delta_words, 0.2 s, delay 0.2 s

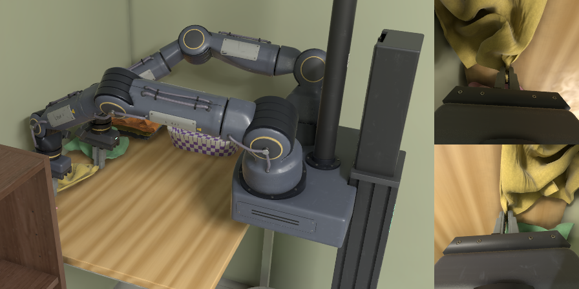R -333 851 1433, -8 100 3, -93 -9 35, 7. L -437 851 1270, -8 100 3, 93 9 -36, 6. Base. Camera 866, 1 48 88, 100 -3 0

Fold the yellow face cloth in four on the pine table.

R right 1 up 6 near 3 tipaway 0 open 1 L right 4 up 6 near 5 tipaway 0 open 1 B500500500
